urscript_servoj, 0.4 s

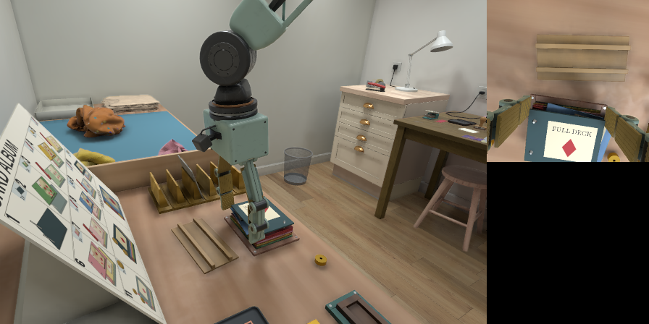R joints 43 57 80 -5 47 140, 668 -631 853, -10 0 -100, 1 -100 0, 124. Torso joints 158. Base. Camera 927 -168 1218, -45 -80 -40, -88 48 3
servoj([0.7535, 0.9907, 1.4045, -0.0953, 0.8184, 2.4500])
rq_move(75)
set_torso([0.158])
set_base([0.000, 0.000, 0.0000])

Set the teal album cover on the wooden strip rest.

servoj([0.7427, 0.9804, 1.3691, -0.0951, 0.8680, 2.4531])
rq_move(80)
set_base([0.000, 0.000, -0.0001])
